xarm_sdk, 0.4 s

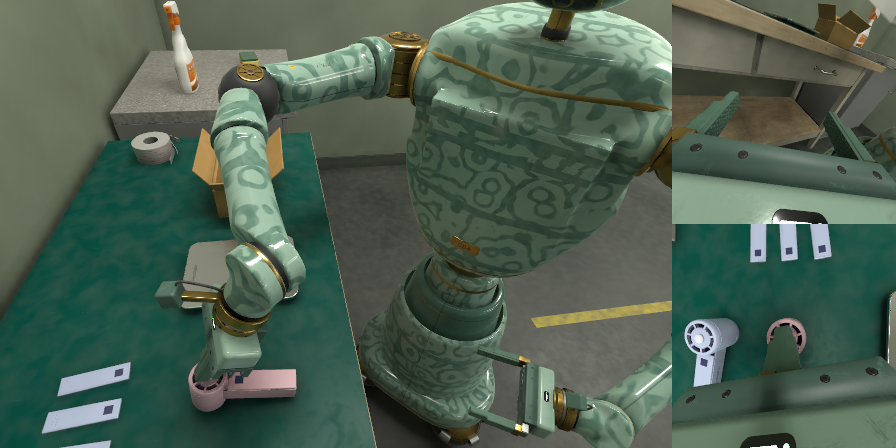R 650 -196 902, 42 -28 -87, -54 -84 1, 0. L 318 136 730, 24 -97 -7, -96 -25 9, 110. Camera 744 80 1404, -61 -42 -67, -59 81 4
right.set_servo_cartesian([650.2, -195.8, 901.8, 179.6, -30.0, -32.7])
right.set_gripper_position(0)
left.set_servo_cartesian([318.4, 136.5, 730.4, 127.8, -83.4, -23.5])
left.set_gripper_position(850)

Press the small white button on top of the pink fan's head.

right.set_servo_cartesian([649.0, -195.2, 904.6, 179.6, -29.9, -32.6])
right.set_gripper_position(4)
left.set_servo_cartesian([318.6, 136.4, 730.0, 127.8, -83.4, -23.5])
